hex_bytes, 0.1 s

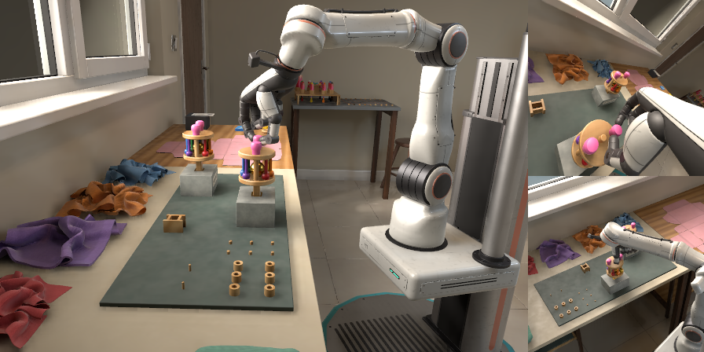R -9 222 967, 0 100 0, -56 0 83, 12, tips 24 43 155, 25 88 157, 9 64 90, -14 61 79, -31 60 72. Base. Camera 410, 0 30 95, 100 -1 0

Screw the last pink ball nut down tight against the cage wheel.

8038027FB7FD7F75D6DDE7FF7E07FF7F48398008007F38418037E182C8067E7826800800800
